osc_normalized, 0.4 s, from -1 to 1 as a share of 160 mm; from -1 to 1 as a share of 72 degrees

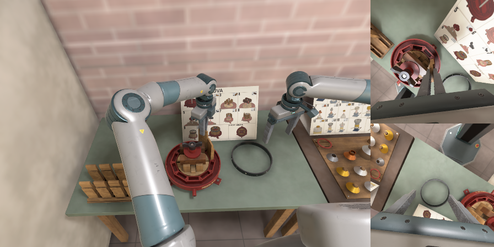R 546 -210 248, 0 0 -100, -24 97 0, 108. L 658 84 214, 0 0 -100, 73 -68 0, 9. Base. Camera 30 228 925, 70 -7 -71, -15 -99 -5

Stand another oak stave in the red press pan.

[0.000, 0.000, 0.000, 0.000, 0.000, 0.000, -0.68, -0.006, 0.003, -0.041, 0.000, 0.000, -0.007, 1.00, 0.000, 0.000, 0.000]
